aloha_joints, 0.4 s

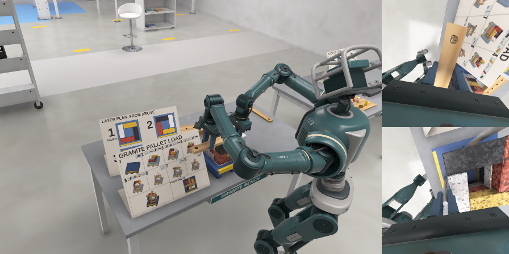R joints 112 3 -108 87 -68 75 15, 425 57 218, 2 0 -100, 89 -46 1, 11. L joints 102 52 -84 93 -82 105 106, 479 284 299, 0 1 -100, 90 -44 0, 35. Torso joints 408. Base. Camera 91 1178 1034, 39 -73 -56, -86 -50 5
[1.778, 0.912, -1.465, 1.623, -1.435, 1.834, 1.845, 0.32, 1.948, 0.052, -1.878, 1.517, -1.181, 1.318, 0.266, 0.10, 0.408, 0.000, 0.000, 0.000]

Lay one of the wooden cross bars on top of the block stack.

[1.779, 0.911, -1.465, 1.623, -1.434, 1.834, 1.845, 0.00, 1.948, 0.055, -1.878, 1.519, -1.182, 1.318, 0.265, 0.27, 0.408, 0.000, 0.000, 0.000]
